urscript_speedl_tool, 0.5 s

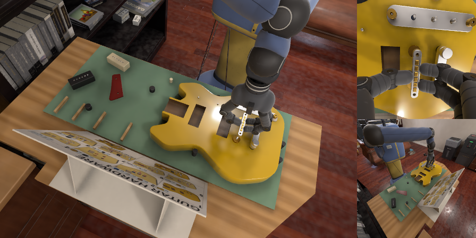R 248 629 375, 10 99 -6, 93 -12 -35, 8, tips 0 -17 158, 15 14 160, -15 13 160. Base. Camera 716, 6 85 52, 100 -8 0

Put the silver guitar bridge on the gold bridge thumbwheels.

speedl(in_tool([-0.003, -0.005, 0.003, 0.00, 0.00, -0.01]), a=5)
rq_move(255)
set_thumb([0.000, 0.000, 0.000])
set_index([0.000, 0.000, 0.000])
set_middle([0.000, 0.000, 0.000])
set_base([0.000, 0.000, 0.000])
